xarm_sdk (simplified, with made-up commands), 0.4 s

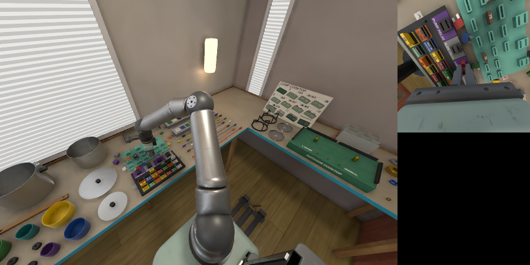R 582 -9 109, 3 5 -100, 95 -31 2, 7. Base. Camera -4 97 773, 56 -47 -68, -65 -76 0
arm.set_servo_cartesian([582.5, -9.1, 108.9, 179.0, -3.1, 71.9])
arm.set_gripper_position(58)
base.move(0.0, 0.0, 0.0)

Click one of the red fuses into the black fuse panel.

arm.set_servo_cartesian([513.5, -3.9, 79.4, 179.9, -5.0, 89.4])
arm.set_gripper_position(4)
